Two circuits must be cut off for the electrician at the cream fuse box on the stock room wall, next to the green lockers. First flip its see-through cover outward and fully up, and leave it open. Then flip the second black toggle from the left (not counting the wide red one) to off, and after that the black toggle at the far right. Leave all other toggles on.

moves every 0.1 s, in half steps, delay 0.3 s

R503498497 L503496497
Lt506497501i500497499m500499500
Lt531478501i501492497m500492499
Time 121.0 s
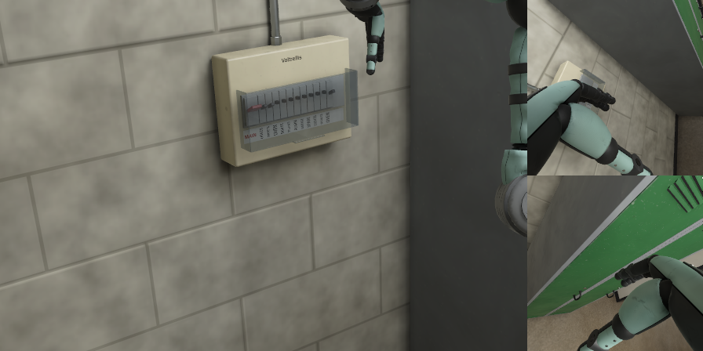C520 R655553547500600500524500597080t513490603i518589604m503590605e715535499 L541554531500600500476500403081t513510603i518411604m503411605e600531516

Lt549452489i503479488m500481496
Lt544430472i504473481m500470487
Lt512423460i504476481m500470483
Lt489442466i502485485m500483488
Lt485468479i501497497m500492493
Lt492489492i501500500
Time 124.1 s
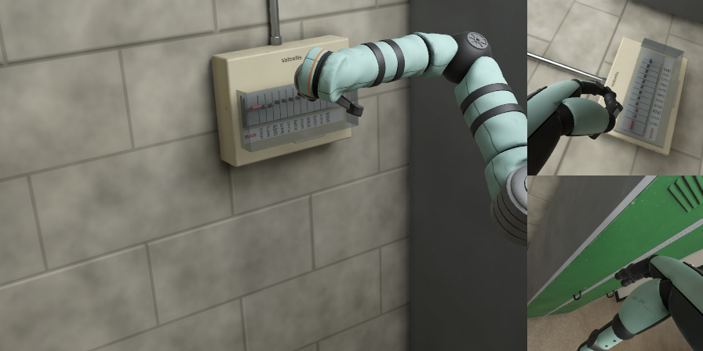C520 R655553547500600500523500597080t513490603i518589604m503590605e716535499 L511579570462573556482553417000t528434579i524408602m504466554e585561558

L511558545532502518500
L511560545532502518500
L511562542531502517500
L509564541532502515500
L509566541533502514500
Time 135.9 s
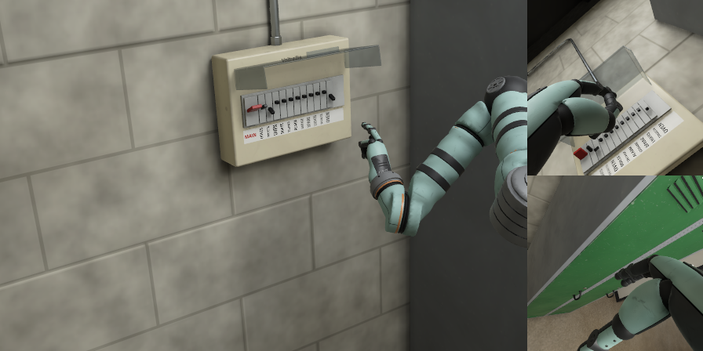C520 R655553547500600500523500597080t513490603i518589604m503590605e715535499 L543614602465514593505599487000t528437582i524408602m504467556e609583569

Lt491536499i498501501m499464511
Lt495518496m500481500
Lm500489499
hold
hold
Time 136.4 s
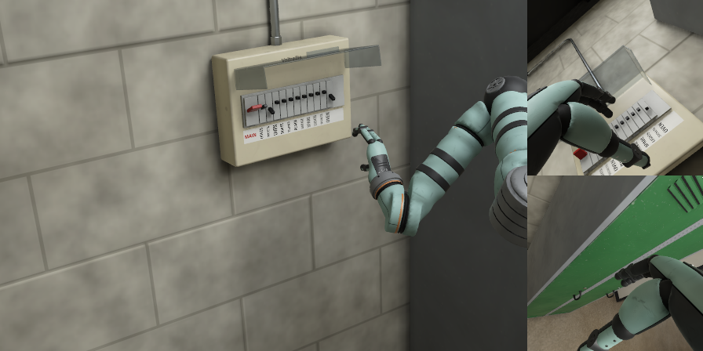C520 R655553547500600500523500597080t513490603i518589604m503590605e715535499 L543614602465514593505599487073t515501606i518411604m504421606e609583569

hold
hold
hold
hold
hold
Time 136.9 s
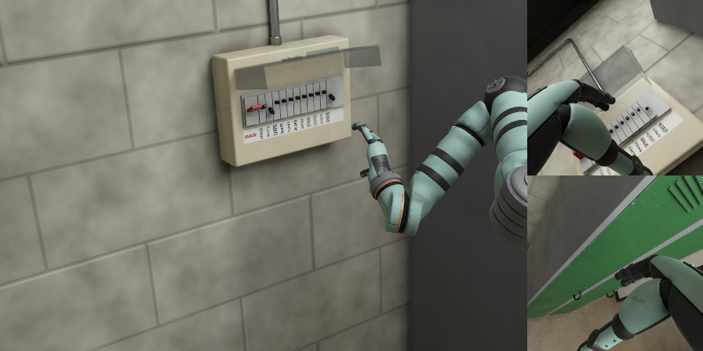C520 R655553547500600500524500597080t513490603i518589604m503590605e715535499 L543614602465514593505599487081t513511603i518411604m504410605e609583569

hold
hold
hold
hold
hold
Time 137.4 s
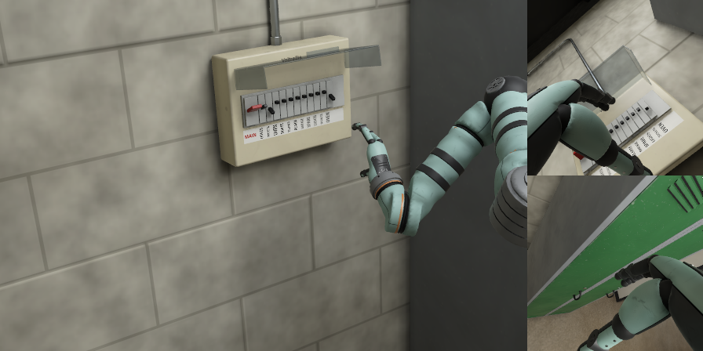C520 R655553547500600500524500597080t513490603i518589604m503590605e715535499 L543614602465514593505599487081t513511603i518411604m504410605e609583569

done
